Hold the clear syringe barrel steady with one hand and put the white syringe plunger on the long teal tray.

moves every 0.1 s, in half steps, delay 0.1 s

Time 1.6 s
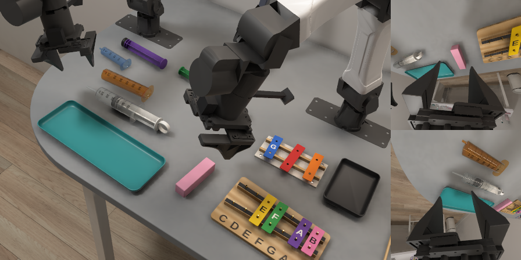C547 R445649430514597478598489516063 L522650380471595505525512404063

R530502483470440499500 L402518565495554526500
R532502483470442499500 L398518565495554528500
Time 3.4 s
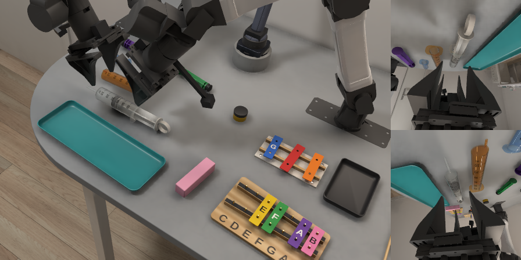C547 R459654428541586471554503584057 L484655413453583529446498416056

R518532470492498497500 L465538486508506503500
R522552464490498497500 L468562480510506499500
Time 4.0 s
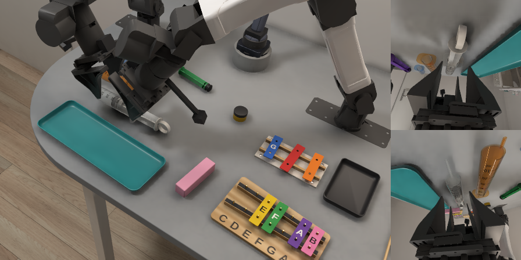C547 R462664425543585469553504585057 L481665410455583533445503417056

R508546497 L509562505
R508536499500500496500 L510550503504502496500
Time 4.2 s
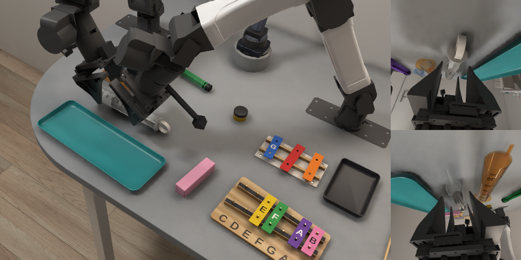C547 R462667425543585469553504585057 L482669410457584534444505417056

R508524499500500496500 L506538501
L502528500
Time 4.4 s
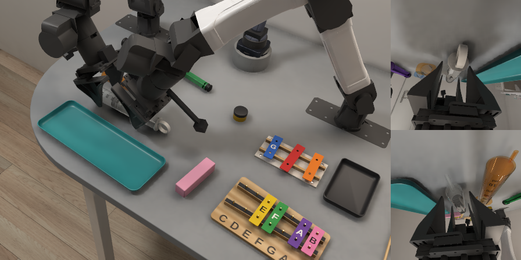C547 R462668425543585469553504585057 L483670410457584534444505417056

hold
R508512499502500496479 L502522500502502498488
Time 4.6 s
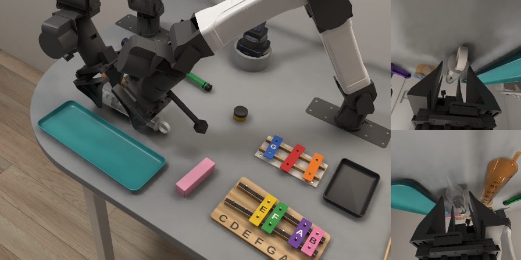C547 R462668425543585469553505585057 L482671410457584534444505417056

R512514503503500494500
R517518508503498492460 L504524500502502496460
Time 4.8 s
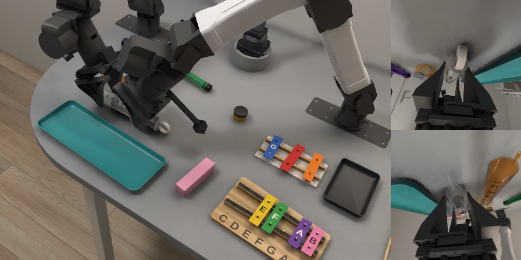C547 R462668425543585469553505585038 L482671410456583534444504417044

R519518508503498490464 L504524500502502496460
L504524500502502496477
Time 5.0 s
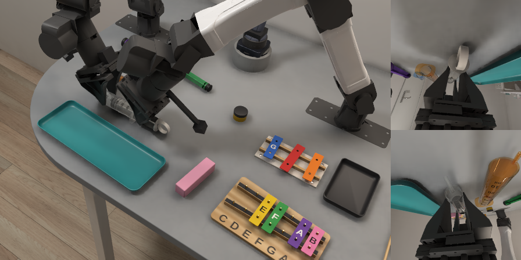C547 R462669425543585468553505585031 L482671410457583534444505417020

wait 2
R520500504501498490500 L514508498499502492500
R520474498493498487500 L529484495494502481500
R521456490490498485500 L531468491491502477500
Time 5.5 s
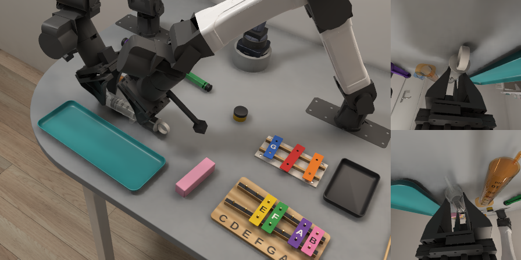C547 R462669425543585468553505585031 L482671410457583534444505417019

R520444486486498484500 L523458491489502477500
R512444485 L511466489488502483500
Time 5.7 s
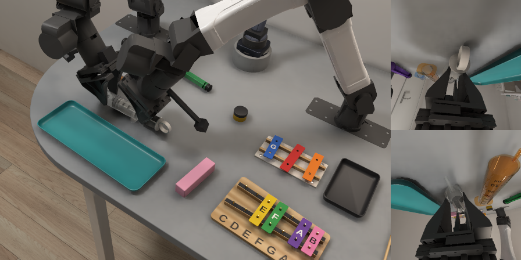C547 R463667424546582467554503584031 L484668410461586533444506417019

R505456489489498495500 L505482491
L504502496495500491500
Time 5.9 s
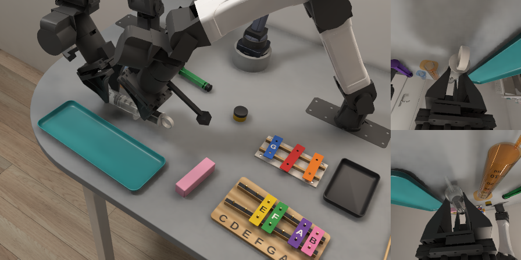C547 R464664423548581465554505584031 L484664409463587531444506418019

hold
L504516500
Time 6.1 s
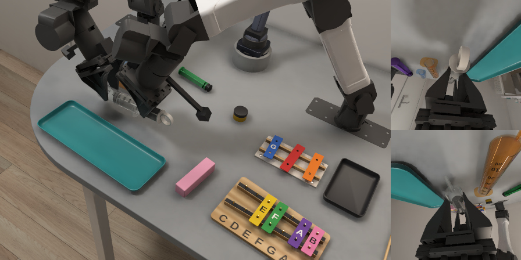C547 R464663423548580464554505584031 L484663409464588530443505418019

R491502527514502502500 L518510464474496497500
R470528573542510507500 L541500406438490499500
R441542610563514515500 L586500361406488493500
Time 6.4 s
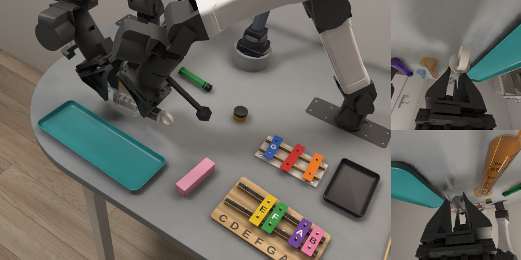C547 R463663423548580464554505584031 L484663409463588529444504417019

R412548639579520527500 L645506325380484476500
R389550661588524536500 L685508302364482460500
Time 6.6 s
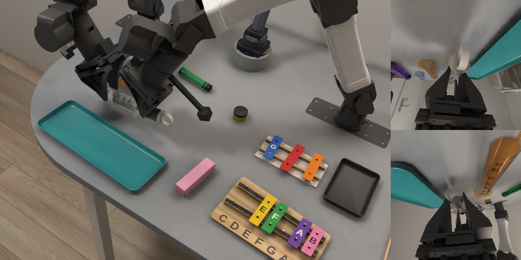C547 R463664424549581468553501585031 L485663407455588516444487418019

R367548680597524547500 L714504283355476449500
R360548687599524551500 L724500280351470445500
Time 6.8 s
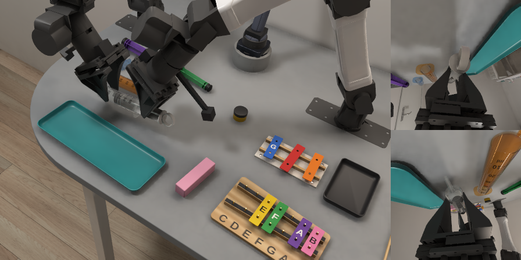C547 R463664424550581470553498585031 L485664405447585503445468423019

R360544687599522551500 L724496284351464447500
R355546677595522553500 L751518307363464432500
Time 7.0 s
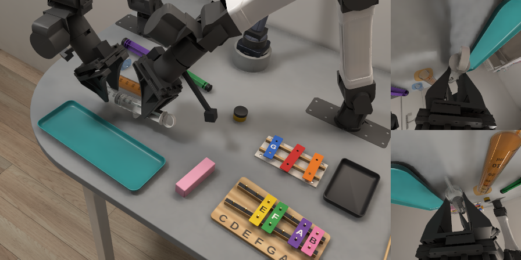C547 R463664424551581473553495585031 L485664404441580494446455429019

R345548664588524558500 L794556336384466406500
R332542636569524570500 L821584365423458381500
